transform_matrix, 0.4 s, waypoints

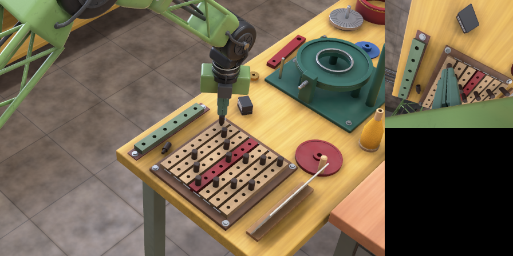R 958 -88 59, 1 0 -100, 66 -75 0, 0. Camera 75 -783 1134, 53 47 -71, 69 -72 4
matrix: 0.751 0.660 0.005 0.958 0.660 -0.751 0.001 -0.088 0.004 0.003 -1.000 0.059; gripper: 0.000

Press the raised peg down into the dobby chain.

matrix: 0.751 0.660 0.005 0.958 0.660 -0.751 0.001 -0.089 0.004 0.003 -1.000 0.057
